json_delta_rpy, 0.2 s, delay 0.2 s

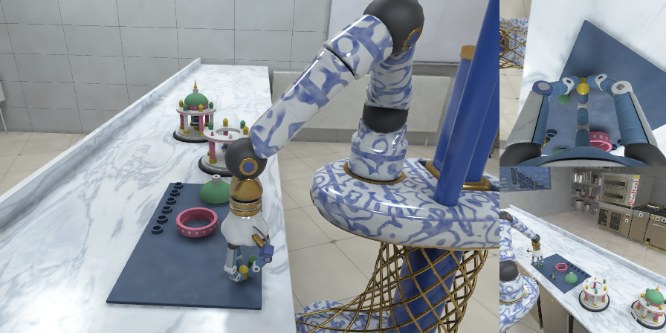R 402 303 26, 0 0 -100, 100 -5 0, 13, tips 0 -14 146, 13 7 146, -14 8 146. Base. Camera 389 849 509, 1 -91 -41, -100 -2 2

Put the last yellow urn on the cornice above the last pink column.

{"arm": {"position": {"x": 3.7, "y": -15.1, "z": 28.8}, "rotation": {"roll": 0.0, "pitch": 0.0, "yaw": -0.5}, "grip": 0.00}}
